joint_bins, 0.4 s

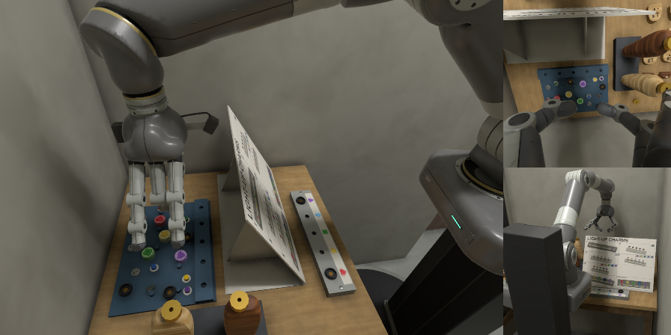R joints -14 45 -13 64 -16 91 -121, 715 87 1075, -9 2 -100, -10 99 3, 32, tips 0 -29 158, 30 125 157, 0 27 161, -30 125 157. Torso joints 807. Base. Camera 561 451 1451, 2 -77 -64, -100 -5 4

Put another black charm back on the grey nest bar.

130 162 137 101 141 89 135 54 128 128 128 128 128 128 128 128 128 128 128 128 128 128 128 128
